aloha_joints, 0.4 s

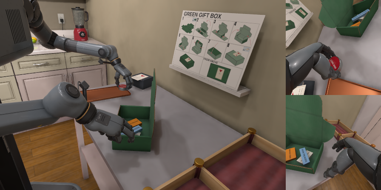R joints 30 69 -72 126 3 -49 114, 487 -121 136, 9 40 -91, 98 -21 0, 84, tips 17 -4 124, 28 97 124, 6 97 125, -13 40 67. L joints -16 55 -3 114 60 -51 -15, 462 377 94, 0 1 -100, -88 47 0, 51, tips 16 -11 124, 26 -79 125, 6 -79 124, -13 -42 56. Torso joints 760. Base. Camera 559 -601 529, 2 89 -45, 100 0 4
[-0.282, 0.955, -0.059, 1.996, 1.039, -0.885, -0.255, 0.53, 0.016, -0.011, 0.124, 0.026, -0.079, 0.125, 0.006, -0.079, 0.124, -0.013, -0.042, 0.056, 0.517, 1.211, -1.262, 2.208, 0.051, -0.863, 1.998, 0.88, 0.017, -0.004, 0.124, 0.028, 0.097, 0.124, 0.006, 0.097, 0.125, -0.013, 0.040, 0.067, 0.760, 0.000, 0.000, 0.000]

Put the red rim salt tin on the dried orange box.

[-0.126, 0.858, -0.223, 2.081, 0.756, -0.992, 0.040, 0.37, 0.018, -0.019, 0.123, 0.026, -0.074, 0.124, 0.006, -0.076, 0.124, -0.013, -0.042, 0.056, 0.517, 1.211, -1.262, 2.207, 0.052, -0.862, 1.998, 0.87, 0.017, -0.004, 0.123, 0.028, 0.096, 0.124, 0.006, 0.097, 0.125, -0.013, 0.040, 0.067, 0.760, 0.000, 0.000, 0.000]
